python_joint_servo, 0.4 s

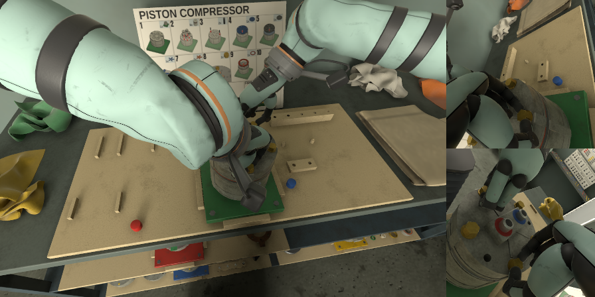R joints 104 57 -75 93 153 -82 -33, 503 -66 161, 0 0 -100, -33 94 0, 3, tips 15 26 90, 15 48 91, 6 36 57. L joints 136 46 -98 127 90 -57 94, 403 -51 159, -1 1 -100, -74 68 1, 5, tips 14 -25 90, 15 -49 90, 5 -37 61. Torso joints 154. Base. Head -1 37. Camera 208 -3 458, 62 -1 -78, -2 -100 0
right.servo_j([1.810, 1.003, -1.304, 1.618, 2.676, -1.425, -0.583])
right.gripper.move(0.003)
right.move_thumb(0.015, 0.026, 0.090)
right.move_index(0.015, 0.048, 0.091)
right.move_middle(0.006, 0.036, 0.057)
left.servo_j([2.371, 0.802, -1.712, 2.210, 1.563, -0.997, 1.648])
left.gripper.move(0.005)
left.move_thumb(0.014, -0.025, 0.090)
left.move_index(0.015, -0.049, 0.090)
left.move_middle(0.005, -0.037, 0.061)
torso.move(0.154)
base.move(0.000, 0.000, 0.000)
head.move(-0.017, 0.646)

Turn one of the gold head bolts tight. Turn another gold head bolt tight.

right.servo_j([2.030, 1.179, -1.588, 1.983, 2.000, -0.870, 0.392])
right.gripper.move(0.000)
right.move_thumb(0.015, 0.032, 0.087)
right.move_index(0.016, 0.043, 0.088)
right.move_middle(0.006, 0.038, 0.053)
left.servo_j([2.023, 0.858, -1.441, 2.002, 2.118, -0.912, 0.187])
left.gripper.move(0.000)
left.move_thumb(0.015, -0.032, 0.088)
left.move_index(0.017, -0.043, 0.088)
left.move_middle(0.005, -0.037, 0.057)
torso.move(0.155)
